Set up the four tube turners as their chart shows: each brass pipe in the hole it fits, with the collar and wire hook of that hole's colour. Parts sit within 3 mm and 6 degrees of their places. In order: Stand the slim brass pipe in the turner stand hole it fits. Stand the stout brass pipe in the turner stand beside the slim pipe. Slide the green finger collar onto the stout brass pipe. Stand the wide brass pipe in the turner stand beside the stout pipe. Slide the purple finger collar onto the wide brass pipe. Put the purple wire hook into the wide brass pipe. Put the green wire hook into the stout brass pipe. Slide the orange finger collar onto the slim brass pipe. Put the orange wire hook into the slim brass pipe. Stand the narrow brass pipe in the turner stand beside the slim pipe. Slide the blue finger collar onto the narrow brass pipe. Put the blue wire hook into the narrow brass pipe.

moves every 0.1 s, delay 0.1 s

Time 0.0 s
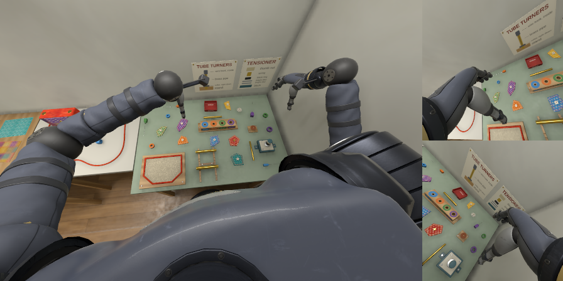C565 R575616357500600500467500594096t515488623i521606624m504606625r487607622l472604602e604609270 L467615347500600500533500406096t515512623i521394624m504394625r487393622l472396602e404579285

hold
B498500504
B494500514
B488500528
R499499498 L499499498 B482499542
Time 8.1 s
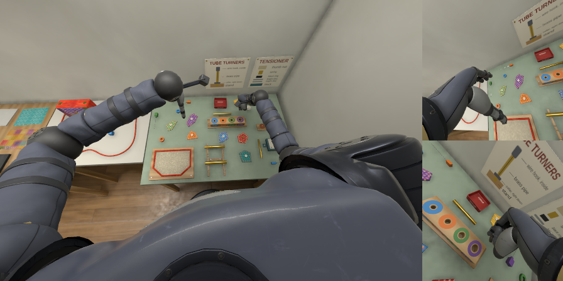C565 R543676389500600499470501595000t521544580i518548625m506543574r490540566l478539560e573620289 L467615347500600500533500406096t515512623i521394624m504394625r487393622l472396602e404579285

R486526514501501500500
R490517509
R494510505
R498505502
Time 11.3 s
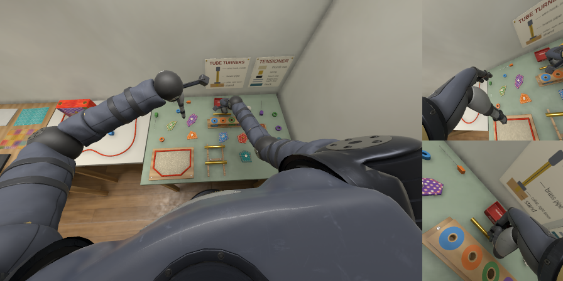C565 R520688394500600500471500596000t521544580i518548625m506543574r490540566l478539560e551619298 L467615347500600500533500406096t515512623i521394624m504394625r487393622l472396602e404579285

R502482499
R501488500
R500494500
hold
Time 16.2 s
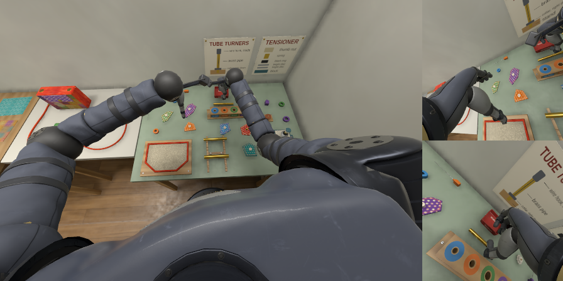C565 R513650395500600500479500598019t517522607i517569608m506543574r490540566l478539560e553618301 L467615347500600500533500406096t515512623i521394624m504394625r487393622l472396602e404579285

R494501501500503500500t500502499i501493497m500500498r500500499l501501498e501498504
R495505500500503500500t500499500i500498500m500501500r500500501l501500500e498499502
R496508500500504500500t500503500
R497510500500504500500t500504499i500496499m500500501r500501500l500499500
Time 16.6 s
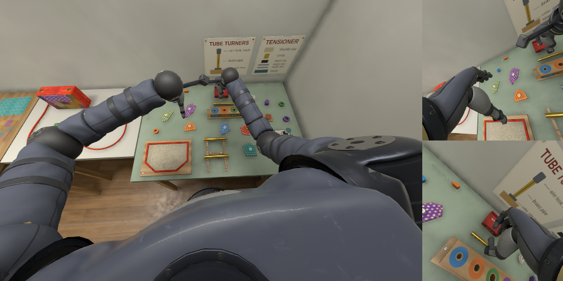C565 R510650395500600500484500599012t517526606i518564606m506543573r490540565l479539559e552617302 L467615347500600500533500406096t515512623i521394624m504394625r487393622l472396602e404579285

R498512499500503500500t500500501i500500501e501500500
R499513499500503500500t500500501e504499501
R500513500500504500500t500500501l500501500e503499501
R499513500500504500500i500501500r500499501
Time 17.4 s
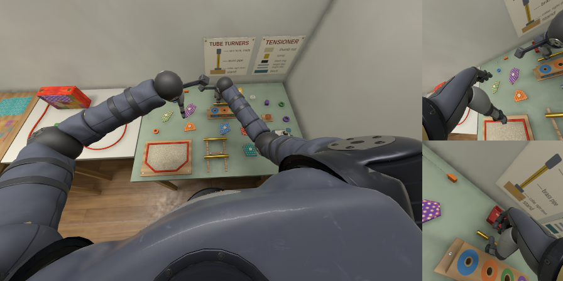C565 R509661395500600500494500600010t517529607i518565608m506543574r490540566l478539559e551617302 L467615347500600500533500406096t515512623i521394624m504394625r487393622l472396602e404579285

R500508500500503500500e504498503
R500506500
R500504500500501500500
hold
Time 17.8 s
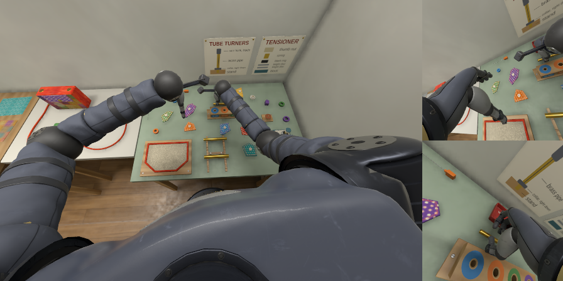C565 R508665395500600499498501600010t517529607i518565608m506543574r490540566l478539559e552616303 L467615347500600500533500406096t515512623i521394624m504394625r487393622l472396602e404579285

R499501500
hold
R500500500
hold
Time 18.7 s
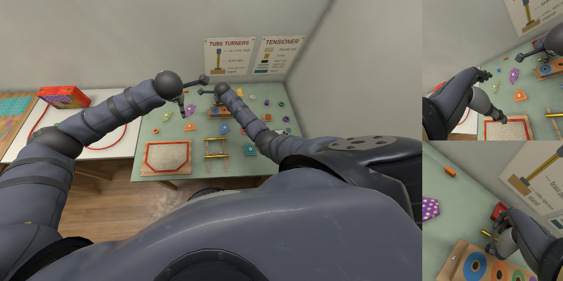C565 R508668396500600500499500600009t517530606i518565608m506543574r490540566l478539559e551616303 L467615347500600500533500406096t515512623i521394624m504394625r487393622l472396602e404579285

R501514497t500496501
R501508497t500501501i500495500
hold
Ri500495500
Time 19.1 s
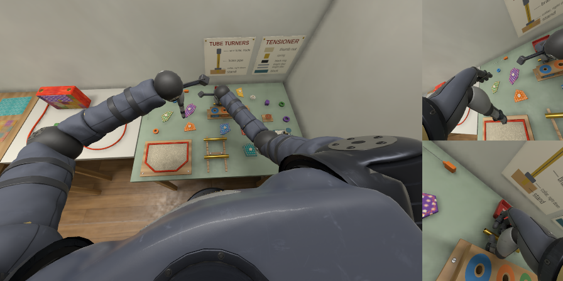C565 R508672396500600500499500600006t517533606i518564608m506543574r490540566l478539559e550616303 L467615347500600500533500406096t515512623i521394624m504394625r487393622l472396602e404579285

Rt500501501i501495500
Ri501495500
Rt500501501i501495500
Rt500501500i500495500
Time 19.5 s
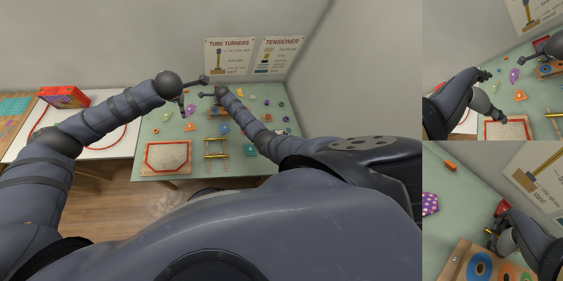C565 R508673396500600500499500600000t518537606i519558608m506543574r490540566l478539559e550616303 L467615347500600500533500406096t515512623i521394624m504394625r487393622l472396602e404579285

Rt500499499i500498498r500500499
Rt500501498i500496497m500500497r500500497l501500498
hold
R501501499t501502499i501496499m500500497r500500497l501500497
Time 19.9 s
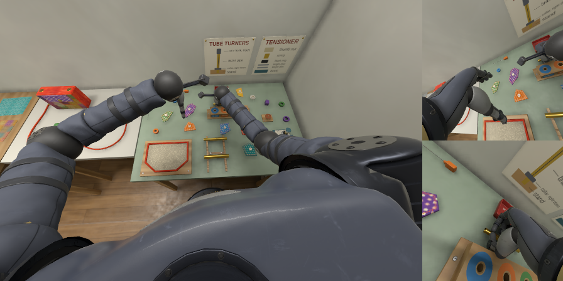C565 R508673396500600500499500600000t518538605i519555607m506543573r490540565l479539559e551616303 L467615347500600500533500406096t515512623i521394624m504394625r487393622l472396602e404579285

R500498499t500501500m500500497r500500497
R500493499m500500497r500500497l500500498
R500484499t500501500i500498500m500500497r500500497l500500498
R501476500t500502500m500500497r500500497l500500498
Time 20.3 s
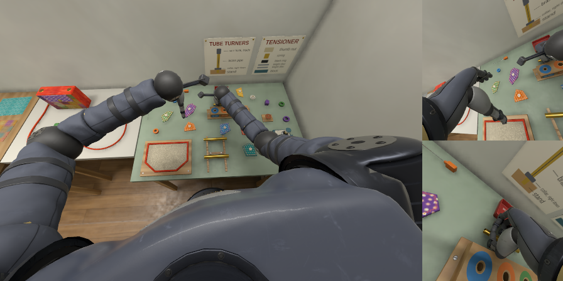C565 R508672396500600500499500600000t518539605i520552606m506543569r490540562l479539556e551617302 L467615347500600500533500406096t515512623i521394624m504394625r487393622l472396602e404579285

R501471500i500498499m500500497r500501498l500501498
R500471500t500503499i500497499m500501498r500501498l500501498
R499479500m500501498
Rt500501500i500499500m500501499r500501499l500501499
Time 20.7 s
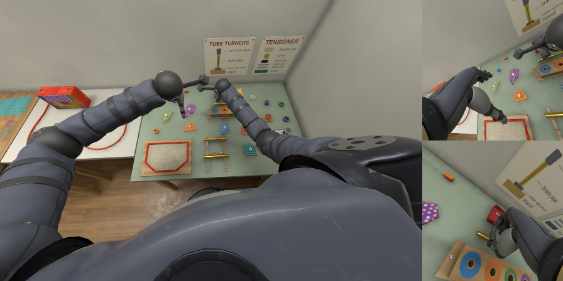C565 R509660396500600500499500600000t518540605i519551607m506543565r490540559l479540553e553616303 L467615347500600500533500406096t515512623i521394624m504394625r487393622l472396602e404579285

Ri500499500m500500501r500502500l500500501
Rm500500502r500501501
Rt500501500i500500499
Rt500496501i499505500m500501503r499500503l500500502
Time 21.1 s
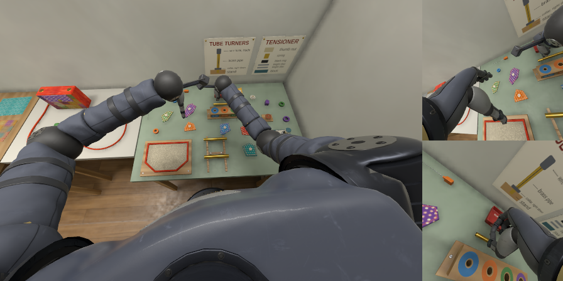C565 R509658396500600500499500600000t517539606i519551608m506544566r490542559l478541554e553616303 L467615347500600500533500406096t515512623i521394624m504394625r487393622l472396602e404579285

Rt500491500i499511500m500500504r500500504
Rt500490502i498512501r500499503l501498504
Ri499509500m500500503r500500502
Rt500497500m500500502r500500502l501499503
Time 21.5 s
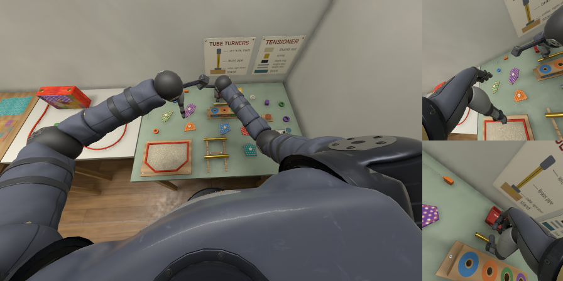C565 R508658396500600500499500600008t517531607i518562608m506544570r490541563l479539557e553616303 L467615347500600500533500406096t515512623i521394624m504394625r487393622l472396602e404579285

Rm500500502r500500502
Rm500500502r500500502
Rm500499503l500500501
Rm500500502r500499501
Rr500499501
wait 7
R500504500
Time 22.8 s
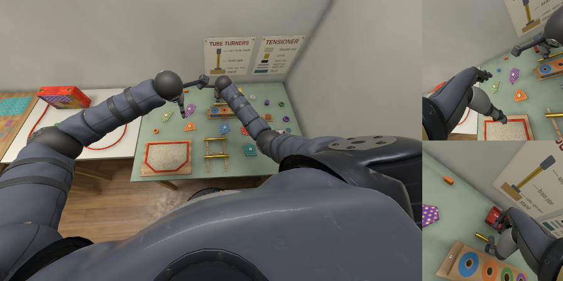C565 R508658396500600500499500600010t517529606i518565607m506544574r490540566l479539559e553616303 L467615347500600500533500406096t515512623i521394624m504394625r487393622l472396602e404579285

R500508500
R500511499
R500512500
R500511500500499500500
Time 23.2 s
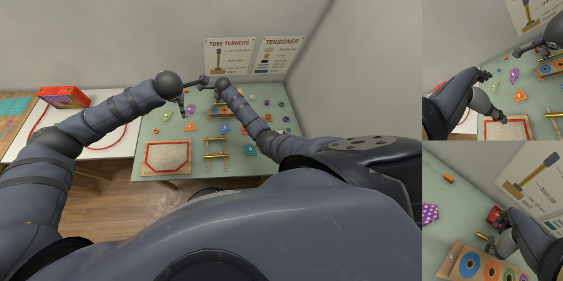C565 R509661396500600500499500600010t517529606i518565607m506544574r490540566l479539559e552616303 L467615347500600500533500406096t515512623i521394624m504394625r487393622l472396602e404579285

R500509500
R500506500
hold
hold
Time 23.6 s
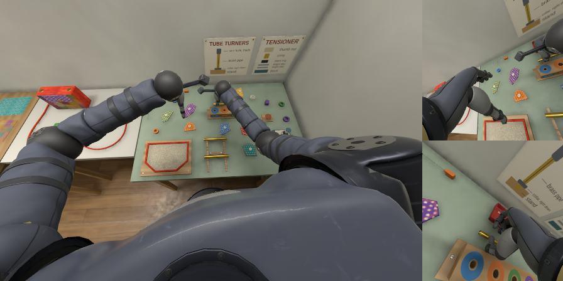C565 R509665396500600500498500600010t517529606i518565607m506544574r490540566l479539559e552616303 L467615347500600500533500406096t515512623i521394624m504394625r487393622l472396602e404579285

hold
R500505500
R501510500
R500515499
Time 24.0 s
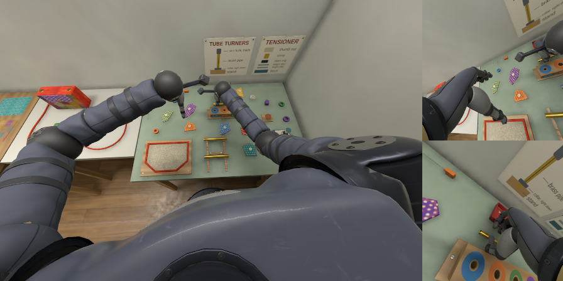C565 R509667396500600500498500600010t517529606i518565607m506544574r490540566l479539559e552616303 L467615347500600500533500406096t515512623i521394624m504394625r487393622l472396602e404579285

R500517499
R500517498
R500511498t500496501e503499501
R500506497t500502501i500495500e505499501
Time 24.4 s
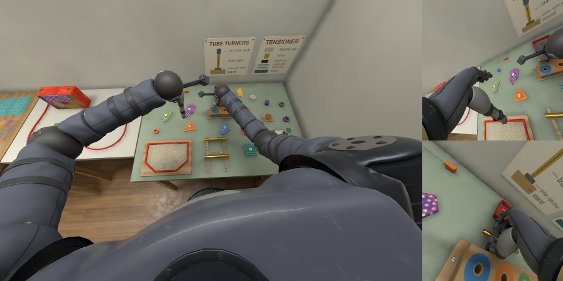C565 R508672396500600500498500600007t518533605i518565607m506544574r490540566l479539559e550616302 L467615347500600500533500406096t515512623i521394624m504394625r487393622l472396602e404579285

hold
hold
Rt500501500i501495500
Ri501495500
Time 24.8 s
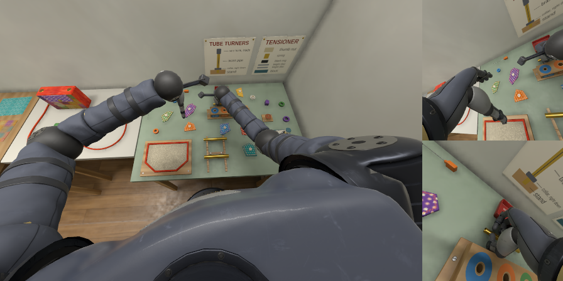C565 R508673396500600500498500600001t518536606i518561608m506544574r490540566l479539559e551616303 L467615347500600500533500406096t515512623i521394624m504394625r487393622l472396602e404579285

Ri501495500
Rt500495501i500495500
Rt500498500i500499499
Rt500501499i500498498m500500498r500500498l500501498
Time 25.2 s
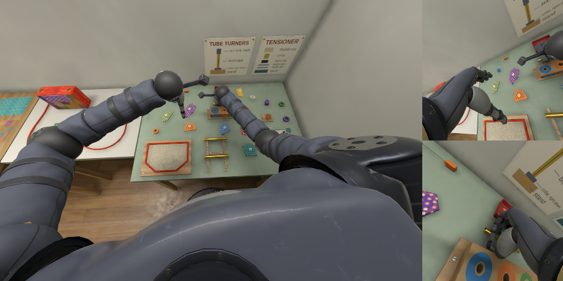C565 R508673396500600500498500600000t518536605i519555608m506544574r490540566l479539559e552616303 L467615347500600500533500406096t515512623i521394624m504394625r487393622l472396602e404579285

Rm500500497r500500497l501500497
R500500498t500502500i500497499m500500497l501500497
R500497498m500500497r500500497l501500498
R500491499i500498500m500500497r500500497l500500498
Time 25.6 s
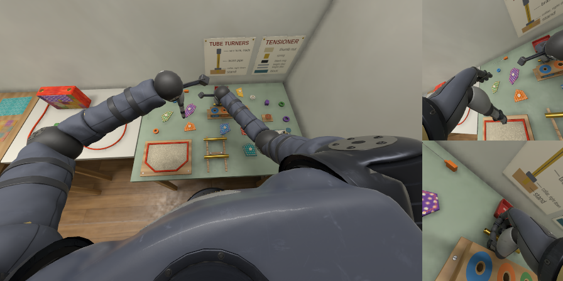C565 R508673396500600500498500600000t518539604i519553606m507544571r490540563l479539557e552616303 L467615347500600500533500406096t515512623i521394624m504394625r487393622l472396602e404579285

R501482500t500501500i500498500m500500497l500500498
R500474500i500498500m500500497r500500497l500500498
R500469500t500502500m500500497l500501498
R500477500i500498499m500500497r500501498
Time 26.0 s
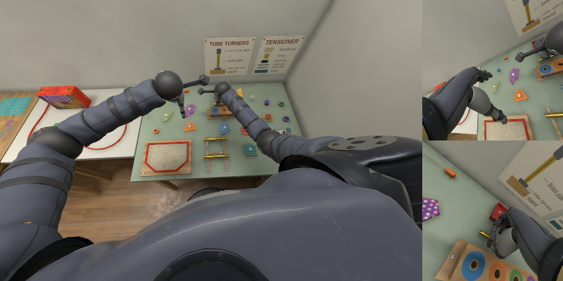C565 R508664396500600500498500600000t518539605i519552607m507544567r490540560l479539554e553616303 L467615347500600500533500406096t515512623i521394624m504394625r487393622l472396602e404579285

R500490500t500501500i500499500l500501499
Rm499500500r499502500
Rm500500502l500500501
Rt500500501i500499500m500500502r500500501
Rt500496501i499505500m500499503r500499503l501499503
Rt500492501i499511501m500498504r500498504l501499504
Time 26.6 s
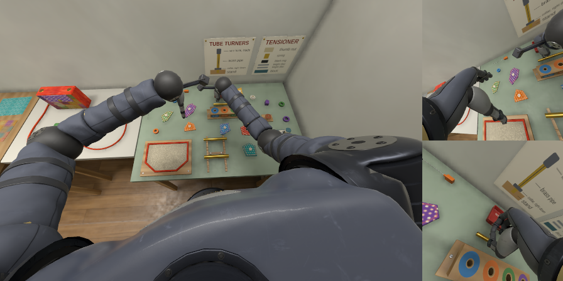C565 R509660396500600500498500600000t518539606i519552607m507544566r490542559l478540554e554616304 L467615347500600500533500406096t515512623i521394624m504394625r487393622l472396602e404579285

Rt500490501i499512500m500498505r500498504l500500503
Rt500492501i499509500r500499503l500500503
Rt500496500m500501504r500500502
Rr500500502
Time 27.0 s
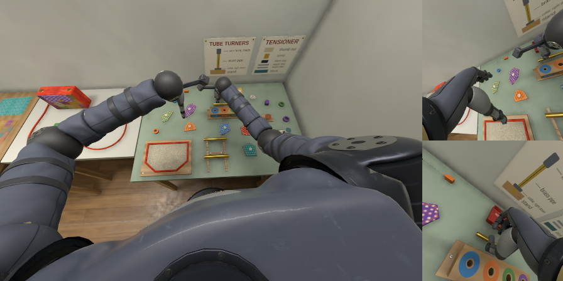C565 R508660396500600500498500600008t518530607i518564608m506542572r490539564l478540558e554616304 L467615347500600500533500406096t515512623i521394624m504394625r487393622l472396602e404579285

Rr500501502l500500501
R500499500
hold
R500498500
hold
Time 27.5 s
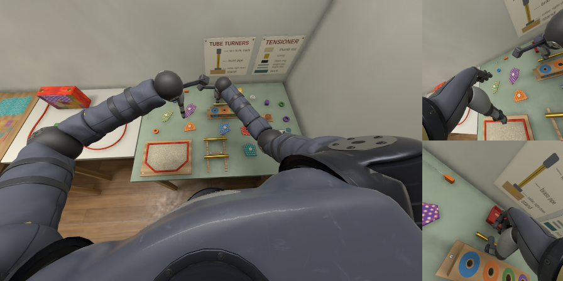C565 R508660396500600500498500600011t518529606i518565608m506543574r490540566l478540559e554616304 L467615347500600500533500406096t515512623i521394624m504394625r487393622l472396602e404579285

R500498500
hold
hold
R500499499
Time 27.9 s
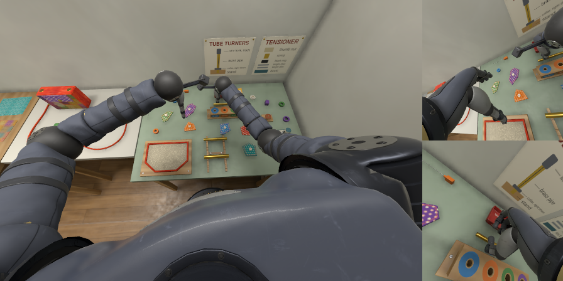C565 R508659396500600500498500600011t518529606i518565608m506543574r490540566l478540559e554616304 L467615347500600500533500406096t515512623i521394624m504394625r487393622l472396602e404579285

hold
hold
hold
R499504500
R499507500
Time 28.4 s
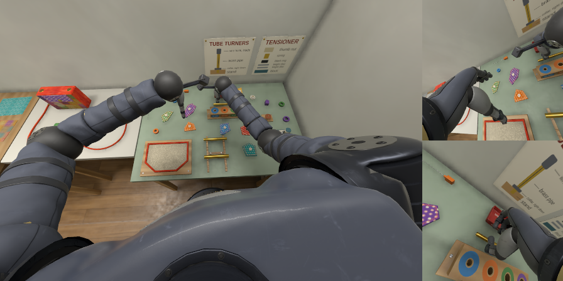C565 R508659395500600500498500600011t518529606i518565608m506543574r490540566l478540559e554616304 L467615347500600500533500406096t515512623i521394624m504394625r487393622l472396602e404579285

R498509500
R497510500
R497510500500501500500
R498509500
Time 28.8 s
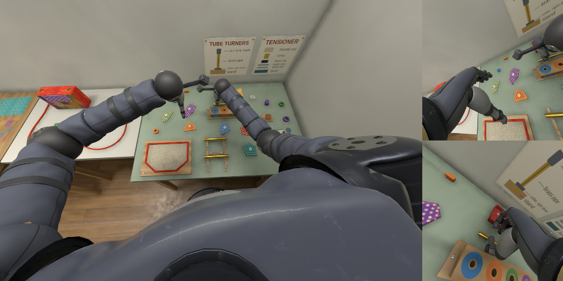C565 R508663396500600500498500600011t518529606i518565608m506543574r490540566l478540559e553616303 L467615347500600500533500406096t515512623i521394624m504394625r487393622l472396602e404579285

hold
hold
hold
R500505500
